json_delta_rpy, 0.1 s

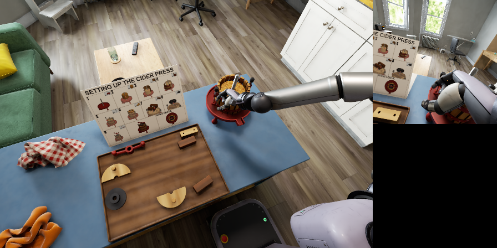R 583 59 221, 19 54 -82, 95 -31 2, 19, tips 13 17 105, 13 62 105, 5 36 62, -8 34 55. Base. Camera 208 348 850, 46 -18 -87, -36 -93 0

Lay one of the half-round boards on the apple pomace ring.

{"arm": {"position": {"x": -3.8, "y": 11.8, "z": -14.9}, "rotation": {"roll": 0.0, "pitch": 0.1, "yaw": 3.5}, "grip": 0.25}}
